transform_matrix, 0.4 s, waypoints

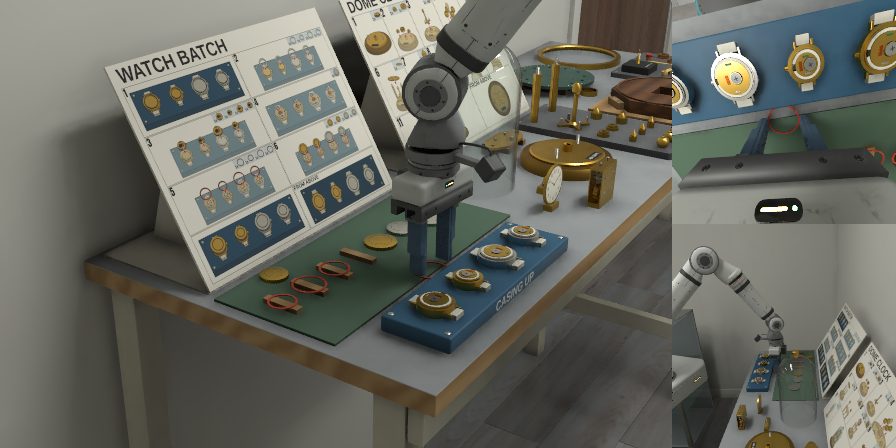R 470 319 23, -1 0 -100, -20 98 0, 46. Camera -326 1073 565, 73 -55 -41, -61 -80 -1
matrix: -0.979 -0.203 -0.010 0.470 -0.203 0.979 -0.005 0.319 0.011 -0.003 -1.000 0.023; gripper: 0.046

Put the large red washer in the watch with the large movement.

matrix: -0.978 -0.206 -0.013 0.470 -0.206 0.978 -0.008 0.319 0.014 -0.005 -1.000 0.021; gripper: 0.056
